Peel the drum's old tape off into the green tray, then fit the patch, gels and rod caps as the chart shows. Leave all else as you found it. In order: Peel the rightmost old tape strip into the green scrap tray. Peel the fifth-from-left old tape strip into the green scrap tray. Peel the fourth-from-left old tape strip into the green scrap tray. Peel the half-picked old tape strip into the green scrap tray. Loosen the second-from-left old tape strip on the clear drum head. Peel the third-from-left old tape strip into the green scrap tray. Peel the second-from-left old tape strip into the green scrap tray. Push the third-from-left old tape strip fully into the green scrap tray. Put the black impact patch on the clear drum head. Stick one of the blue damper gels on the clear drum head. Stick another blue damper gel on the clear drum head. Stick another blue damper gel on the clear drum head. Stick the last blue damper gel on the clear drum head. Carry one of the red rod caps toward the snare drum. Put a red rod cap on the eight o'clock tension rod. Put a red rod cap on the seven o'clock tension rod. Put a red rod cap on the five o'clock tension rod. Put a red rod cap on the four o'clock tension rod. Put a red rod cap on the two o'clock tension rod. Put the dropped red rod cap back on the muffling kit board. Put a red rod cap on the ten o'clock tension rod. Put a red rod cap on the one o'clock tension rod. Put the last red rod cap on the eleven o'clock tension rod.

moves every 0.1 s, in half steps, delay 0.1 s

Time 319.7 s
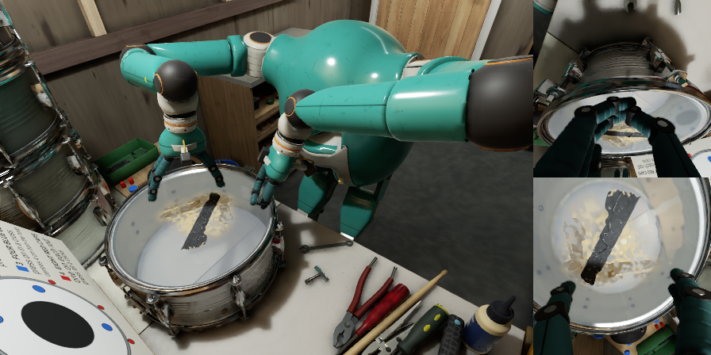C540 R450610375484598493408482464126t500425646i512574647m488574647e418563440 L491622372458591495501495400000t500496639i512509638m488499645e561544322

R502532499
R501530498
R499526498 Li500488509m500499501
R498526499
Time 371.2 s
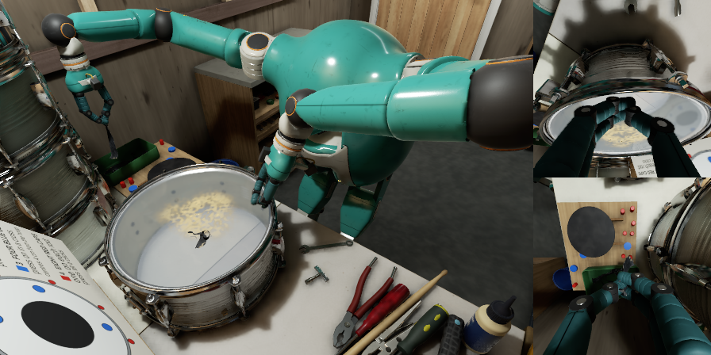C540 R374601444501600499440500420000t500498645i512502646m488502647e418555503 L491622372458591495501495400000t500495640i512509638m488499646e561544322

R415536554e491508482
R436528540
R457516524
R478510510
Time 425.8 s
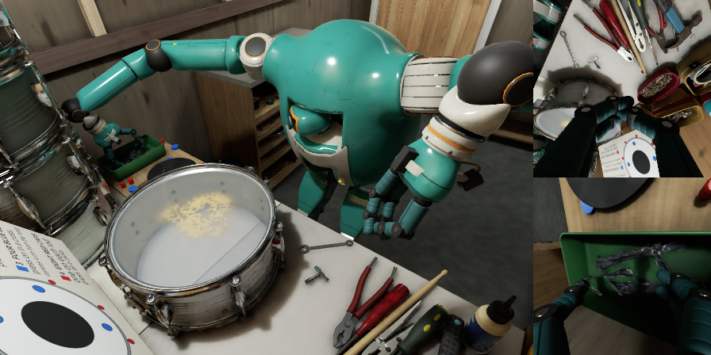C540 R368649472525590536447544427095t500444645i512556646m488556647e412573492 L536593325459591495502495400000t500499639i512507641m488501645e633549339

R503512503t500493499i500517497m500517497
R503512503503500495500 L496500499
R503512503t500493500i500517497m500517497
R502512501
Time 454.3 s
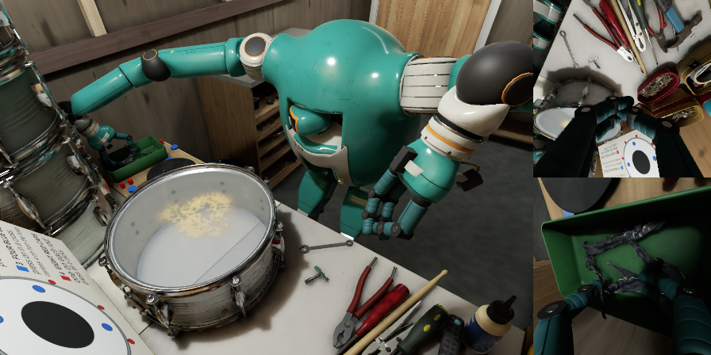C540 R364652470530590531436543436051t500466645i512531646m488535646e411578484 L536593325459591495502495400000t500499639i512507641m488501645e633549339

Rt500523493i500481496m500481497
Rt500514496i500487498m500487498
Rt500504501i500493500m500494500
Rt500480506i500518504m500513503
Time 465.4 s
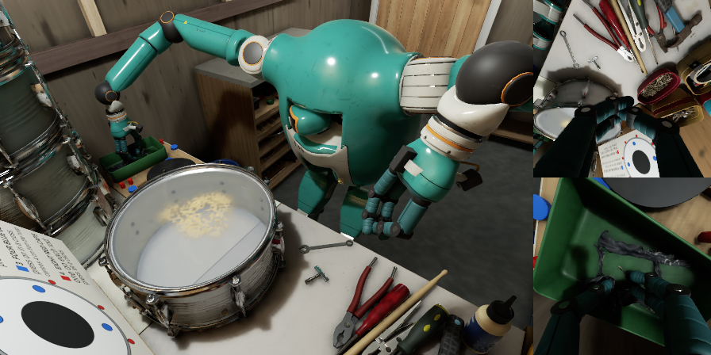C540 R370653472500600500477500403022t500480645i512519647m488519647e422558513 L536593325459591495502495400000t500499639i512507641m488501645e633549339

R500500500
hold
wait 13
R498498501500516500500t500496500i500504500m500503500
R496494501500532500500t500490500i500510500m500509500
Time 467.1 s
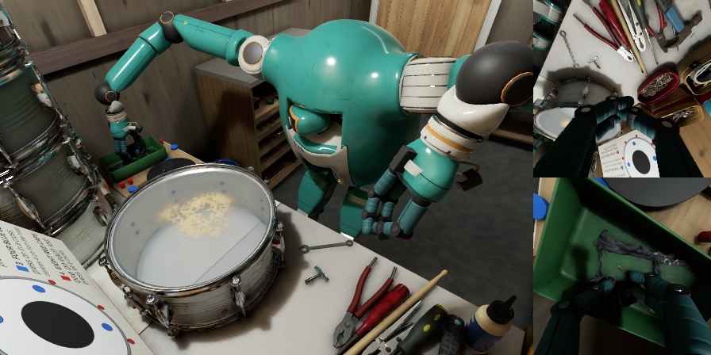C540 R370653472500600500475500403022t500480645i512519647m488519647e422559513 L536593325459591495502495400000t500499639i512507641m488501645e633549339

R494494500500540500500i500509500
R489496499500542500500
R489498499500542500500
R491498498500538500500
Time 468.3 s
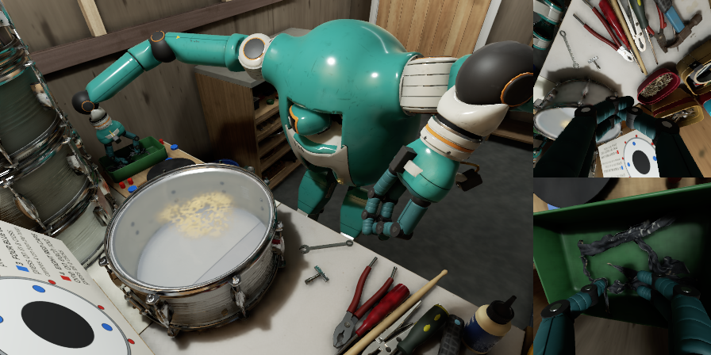C540 R366653472519597518431526433041t500470645i512528647m488528646e415569501 L536593325459591495502495400000t500499639i512507641m488501645e633549339

R502506501508500492500
hold
hold
Rm500501501
hold
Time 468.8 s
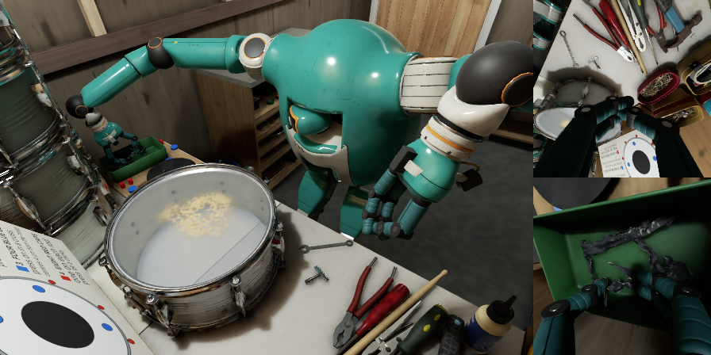C540 R366653472523595522432532434041t500470645i512529646m488528646e413573496 L536593325459591495502495400000t500499639i512507641m488501645e633549339

hold
hold
hold
hold
Rm500502501
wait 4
Ri500500501
hold
hold
hold
Rm500502501
hold
hold
Rt500497500i500503500m500505501
R504506505t500496500i500506500m500508501
R506506507t500495500i500507500m500509501
R506506507i500507500m500509501
R506506507t500496501i500509500m500511501
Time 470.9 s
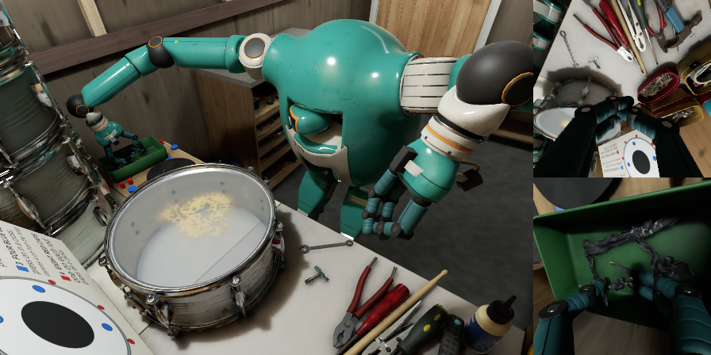C540 R366653472523595522432532434047t500467645i512531647m488531647e413572496 L536593325459591495502495400000t500499639i512507641m488501645e633549339

R505506505500498500500t500496501i500509500m500511501
R504506505t500495501i500510500m500513501
R504506505t500496500i500510500m500512501
R504506505t500494500i500511500m500514500
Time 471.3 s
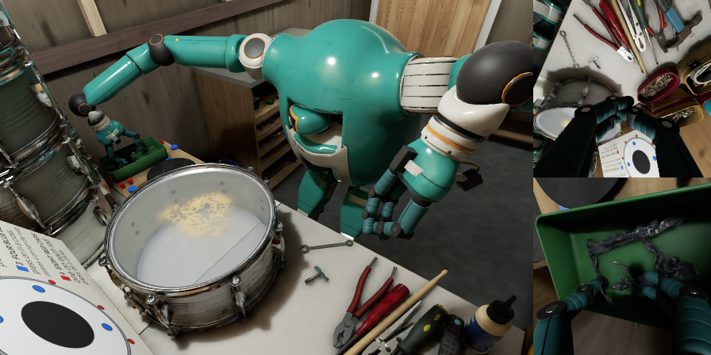C540 R367652473522595522432531434057t500463646i512537646m488536647e414571498 L536593325459591495502495400000t500499639i512507641m488501645e633549339

R504506505t500494500i500510500m500514500
R503506503t500491499i500512499m500516499
R503506503t500494499i500511499m500516499
R503506503t500493499i500513499m500517499
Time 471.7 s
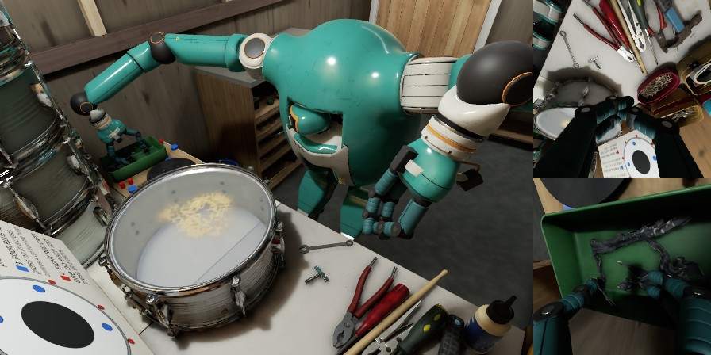C540 R368652474522595522432532434069t500456646i512543646m488542646e414570499 L536593325459591495502495400000t500499639i512507641m488501645e633549339

R503506503498500501500t500494500i500512500m500517499
R503506503t500494500i500512500m500517499
R502506501500500500500t500494500i500512500m500517499
R501506502t500494500i500512499m500517498
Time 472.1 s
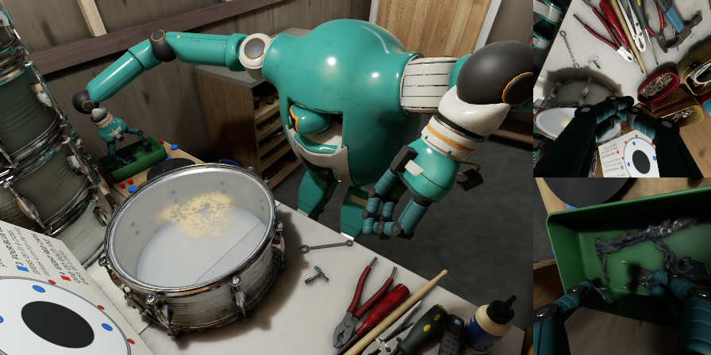C540 R369652475522595521432531433083t500450645i512551646m488549646e415569501 L536593325459591495502495400000t500499639i512507641m488501645e633549339

R501508502t500493500i500512499m500518498
R501508502t500493500i500512499m500518498
R501506502t500493499i500513498m500518497
R500508500i500513498m500519496
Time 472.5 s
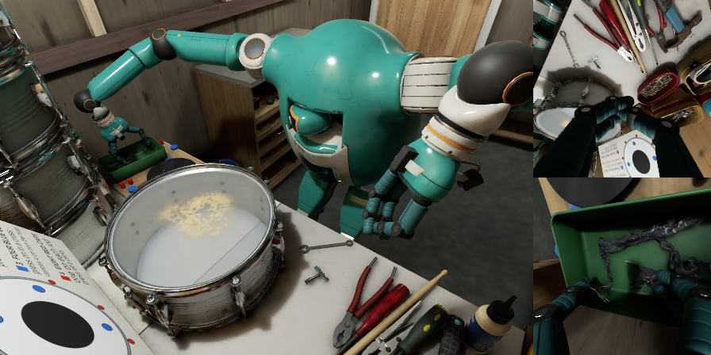C540 R370651476522595522432531434095t500443645i512555646m488555647e416568502 L536593325459591495502495400000t500499639i512507641m488501645e633549339

R502508499
Ri500507499m500514497
hold
R499508498t500499500i500504500m500509498
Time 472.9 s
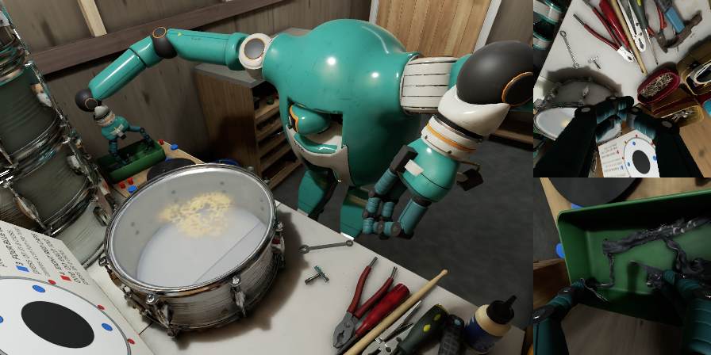C540 R370651477522595521432530434105t500440645i512562646m488563645e416567503 L536593326459591495502495400000t500499639i512507641m488501645e633549339

Rt500500501i500503500m500507499
Ri500501500m500506499
Rt500501501i500500501m500505500
Rm500504499
Rt500502500i500499500m500503499
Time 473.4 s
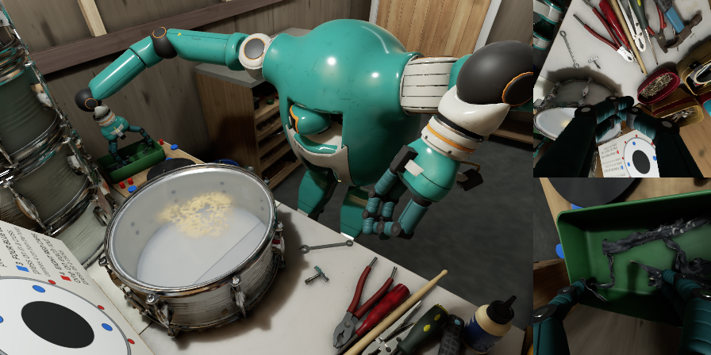C540 R370651477521595521431530434104t500440646i512561646m488562646e416567503 L536593325459591495502495400000t500499639i512507641m488501645e633549339

Ri500498500m500502500
Ri500498500m500501500
Ri500497501m500501500
Rm500499500
Ri500497501
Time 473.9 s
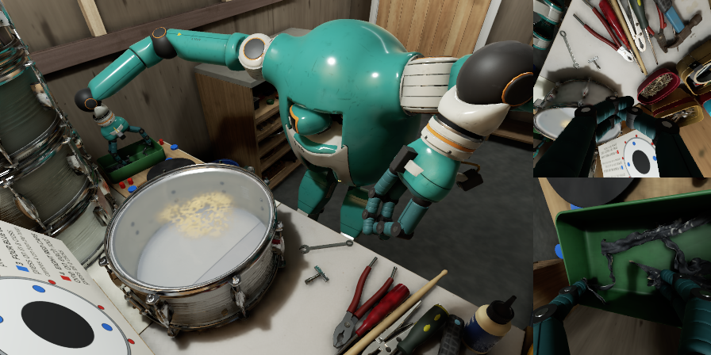C540 R370651476521595521431530434100t500442646i512559647m488560646e416567503 L536593325459591495502495400000t500499639i512507641m488501645e633549339

Ri500496500m500499500
Rm500498500
hold
Ri500496501m500498501
Rm500498501
Rm500497501
hold
Rm500497501
Rm500497501
Ri500497500m500497501
hold
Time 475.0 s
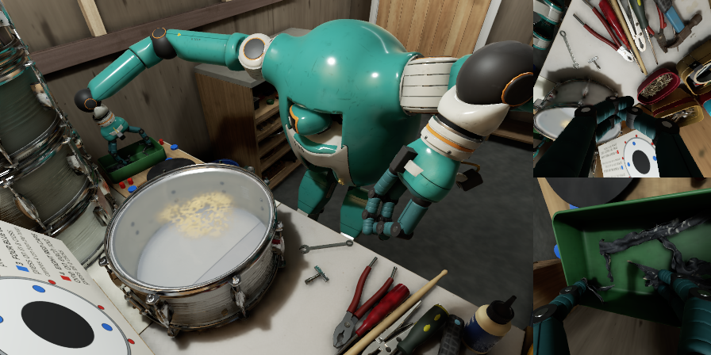C540 R370651476521595521431530434098t500442646i512557647m488558646e416568503 L536593325459591495502495400000t500499639i512507641m488501645e633549339

Rm500497501
Rm500496501
Ri500500501
Ri500501500
Rm500496501
Ri500502500
Ri500502500
Rm500495501
hold
hold
hold
Ri500502500
hold
Ri500503499m500494501
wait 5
Ri500501500
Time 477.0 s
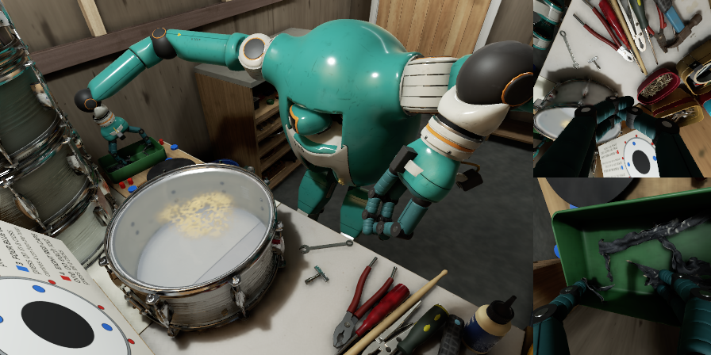C540 R370651476521595521432530433098t500442646i512557646m488557647e416568503 L536593325459591495502495400000t500499639i512507641m488501645e633549339

hold
hold
Ri500500501
Rm500494501
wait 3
Ri500499500m500497500
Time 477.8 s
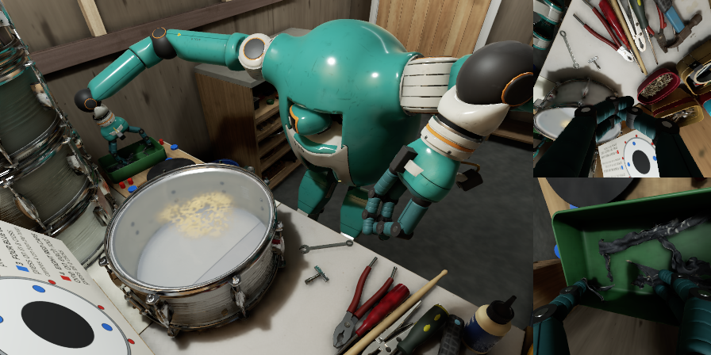C540 R370651476521595521432530433096t500442646i512557647m488554647e416568503 L536593325459591495502495400000t500499639i512507641m488501645e633549339

Rm500498500
hold
Rm500499500
hold
Rm500500499
Rm500501500
hold
Ri500498501m500502500
hold
Rm500502500
hold
Ri500497501m500503500
hold
Rm500503500
hold
Rm500504500
Ri500496501
Rm500504499
hold
Rm500505499
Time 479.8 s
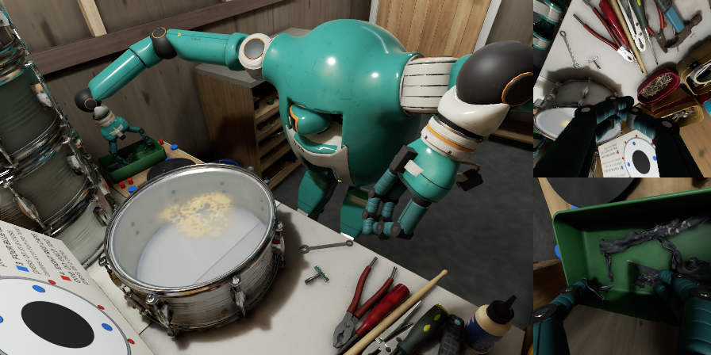C540 R370651476522595521432530434097t500442646i512557647m488555647e416568503 L536593325459591495502495400000t500499639i512507641m488501645e633549339

hold
Ri500496501
hold
hold
Ri500495501
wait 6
Ri500495500
hold
hold
hold
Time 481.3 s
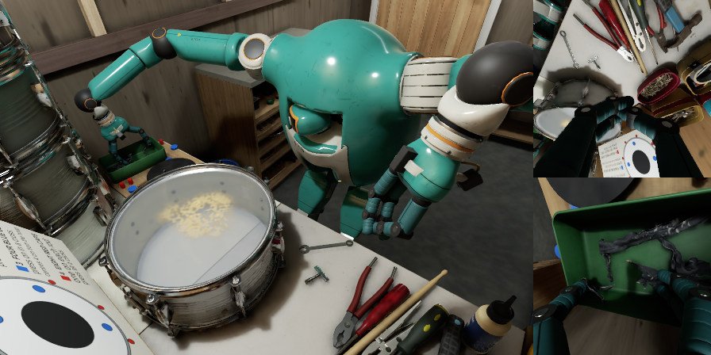C540 R370651476522595521432530434096t500442646i512555647m488557646e416568503 L536593325459591495502495400000t500499639i512507641m488501645e633549339

Ri500502500
Ri500503500
Ri500504500m500503500
hold
hold
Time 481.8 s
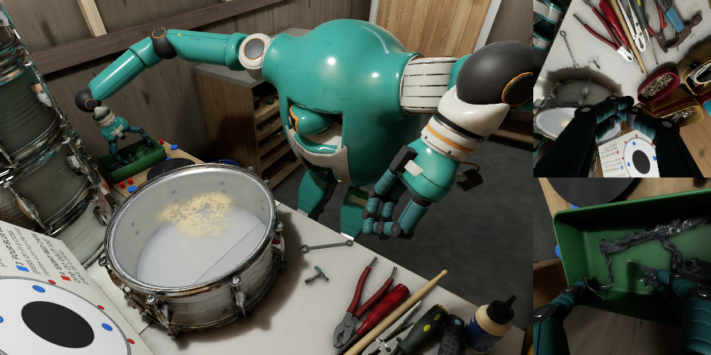C540 R370651476522595521432530434097t500442646i512555647m488557646e416568503 L536593325459591495502495400000t500499639i512507641m488501645e633549339

Ri500503500
Rm500502501
hold
hold
Ri500503499m500501500
hold
hold
hold
hold
Ri500501500
Rm500501500
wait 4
Ri500501500
Ri500500501
hold
hold
Rm500501500
hold
Ri500500499m500501500
hold
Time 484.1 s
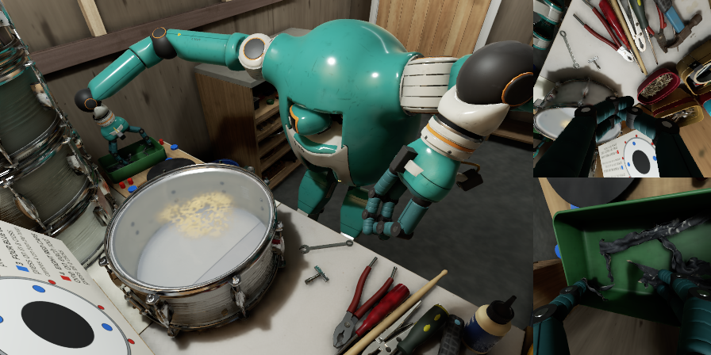C540 R370651476522595521432530434097t500442646i512557646m488557647e416568503 L536593325459591495502495400000t500499639i512507641m488501645e633549339

hold
hold
hold
Ri500500501
hold
hold
hold
hold
hold
hold
hold
hold
Rm500501500
hold
hold
hold
Rm500501500
Rm500501500
Rm500501500
Rm500501500
Ri500500499m500501500
Rm500501500
Rm500501500
Rm500500501
Ri500500501m500500501
hold
hold
Rm500501500
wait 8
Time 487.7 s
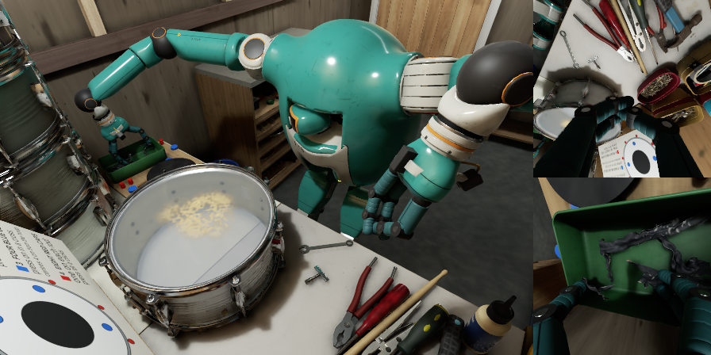C540 R370651476521595521432530433097t500442646i512556647m488556647e416568503 L536593325459591495502495400000t500499639i512507641m488501645e633549339

Rm500501499
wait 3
Rm500501500
hold
R501502502495500505500
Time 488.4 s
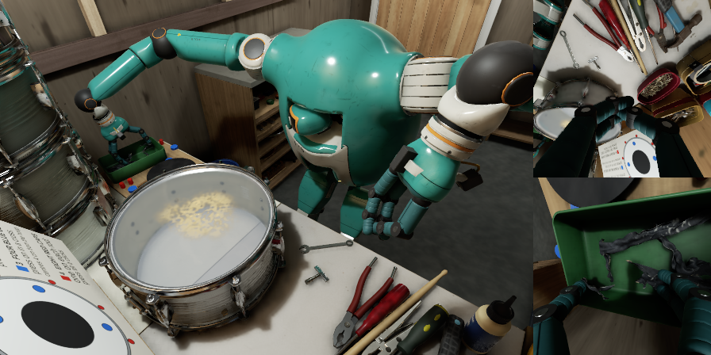C540 R370651476522595521432530433097t500442646i512557647m488556646e416568503 L536593325459591495502495400000t500499639i512507641m488501645e633549339

R501496502487500514500
R501488502482500519500
R501484502481500520500t500502500i500498500m500496501
R502488501485500514500t500511500i500490500m500488501
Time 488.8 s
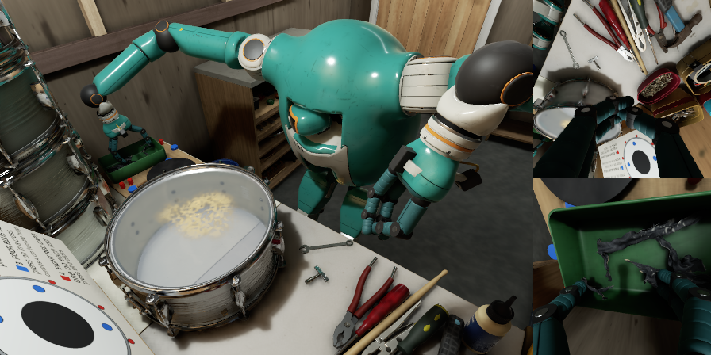C540 R370650476513598513429519432097t500442646i512556647m488557646e419563508 L536593325459591495502495400000t500499639i512507641m488501645e633549339

R502492501490502509500t500512500i500489500m500487500
R503494503493504506500i500489500m500489500
R504494505493504506500t500505500i500489500m500489500
R505496505t500504500i500488500m500488500
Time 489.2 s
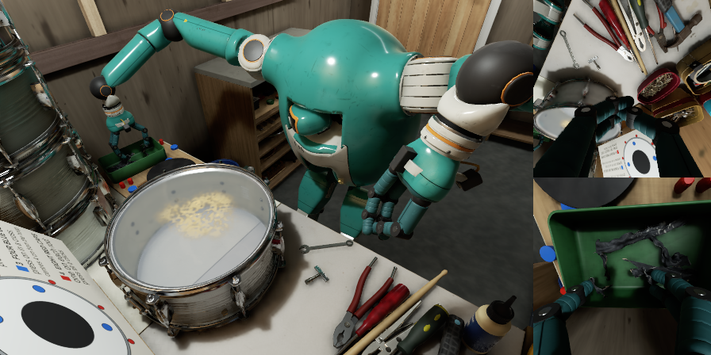C540 R370648477505600504427506432075t500453646i512546647m488545647e423557513 L536593325459591495502495400000t500499639i512507641m488501645e633549339

R505500505499502502500t500505500i500488500m500488500
R504500505500504500500t500507500i500488500m500488500
R504500505500504500500t500511500i500488500m500488500
R505500505500504500500t500512500i500494500m500495500
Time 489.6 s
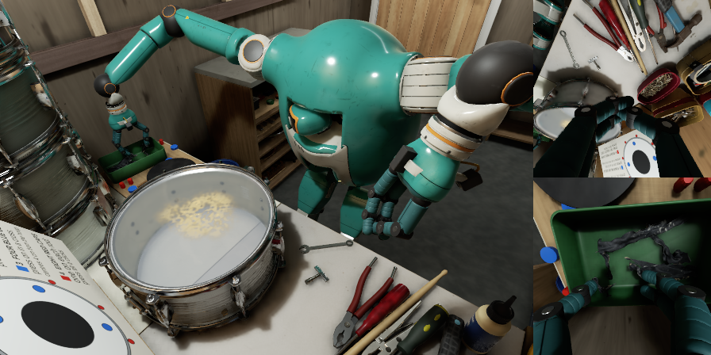C540 R371648478503600502426504433057t500458646i512533647m488532647e424555515 L536593325459591495502495400000t500499639i512507641m488501645e633549339

R505500505t500512500i500494500m500495500
R505500505500504500500t500502499i500497499
R505500505t500510497i500488497m500489497
R505500503500504500500t500505500i500497500m500499500
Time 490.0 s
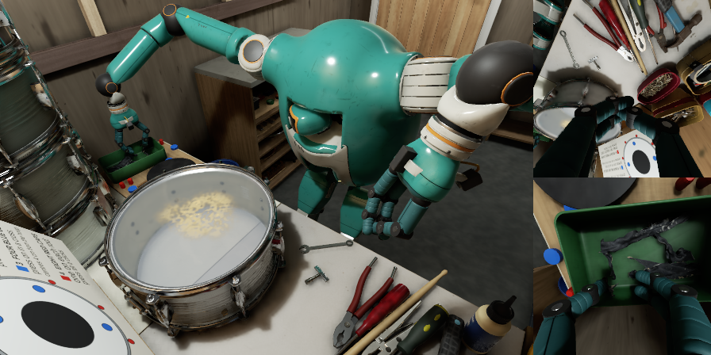C540 R373648479503600502424504435037t500471646i512526647m488524647e425554516 L536593325459591495502495400000t500499639i512507641m488501645e633549339

R505502503t500511498i500493498m500493498
R504504505502502499500t500499501i500503501m500504501
R504504505501504498500t500499501
R505504503501504498500
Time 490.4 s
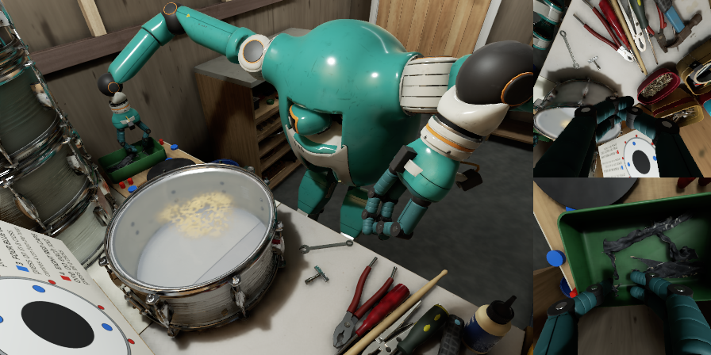C540 R374648480503600503422504437025t500477644i512520646m488520646e426553516 L536593325459591495502495400000t500499639i512507641m488501645e633549339

R505504503501504498500
R505504503
R505506505502504499500
R505506505502504499500
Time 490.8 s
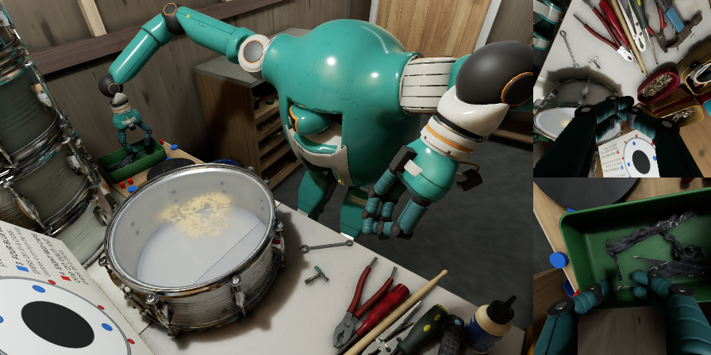C540 R375649480505600503421506439030t500476646i512522646m488523646e426553516 L536593325459591495502495400000t500499639i512507641m488501645e633549339

R505504503501502498500
R505502503501502498500
R505504503501504498500
R505504503
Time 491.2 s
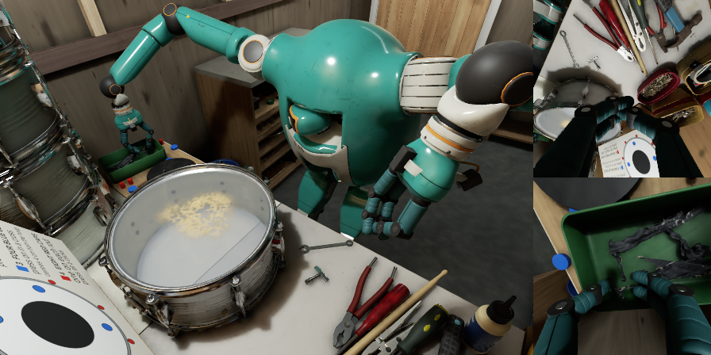C540 R376650481506600505419507441030t500476646i512523646m488523646e426553516 L536593325459591495502495400000t500499639i512507641m488501645e633549339

R502504501499504498500
hold
hold
R502500499
